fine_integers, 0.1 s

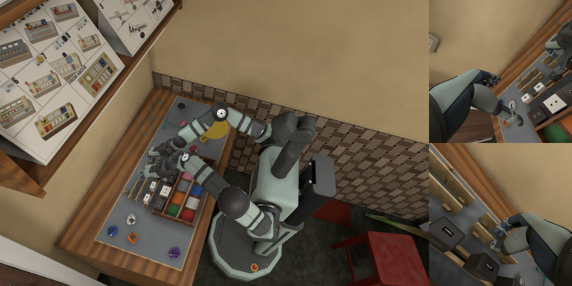R 636 -81 58, 1 1 -100, 100 -9 1, 15, tips 13 25 104, 20 53 105, 5 53 105, -9 33 56. L 551 109 257, 0 0 -100, -100 0 0, 81, tips 13 10 103, 18 -89 104, 3 -89 105, -11 -90 102. Base. Camera 292 559 1224, 4 -59 -81, -97 -21 10
63601,-8097,5808,23206,21160,222,1538,1289,2521,10413,1991,5294,10539,522,5345,10494,-858,3343,5555,55128,10893,25733,22206,-22205,-33,8060,1262,1029,10332,1774,-8900,10427,337,-8949,10526,-1055,-9013,10209,0,0,0

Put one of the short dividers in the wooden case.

63506,-8150,4416,23197,21165,228,1539,1292,2483,10459,2061,5316,10514,604,5328,10500,-860,3342,5565,55110,10891,25741,22207,-22207,-43,8060,1262,1029,10332,1774,-8900,10427,337,-8949,10526,-1055,-9013,10209,4,0,-2
